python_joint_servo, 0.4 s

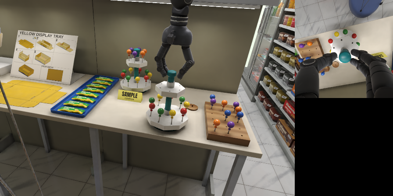R joints 71 111 -92 128 -70 -7 56, 305 -680 207, 1 0 -100, 64 77 0, 39, tips 0 -31 177, 15 30 178, -15 30 178. Torso joints 887. Base. Camera -384 -432 464, 87 -19 -46, -19 -98 5
arm.servo_j([1.246, 1.935, -1.602, 2.235, -1.229, -0.120, 0.972])
arm.gripper.move(0.039)
arm.move_thumb(0.000, -0.031, 0.177)
arm.move_index(0.015, 0.030, 0.178)
arm.move_middle(-0.015, 0.030, 0.178)
torso.move(0.887)
base.move(0.000, 0.000, 0.000)

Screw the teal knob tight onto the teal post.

arm.servo_j([1.210, 1.931, -1.577, 2.232, -1.215, -0.117, 0.202])
arm.gripper.move(0.038)
arm.move_middle(-0.015, 0.029, 0.178)
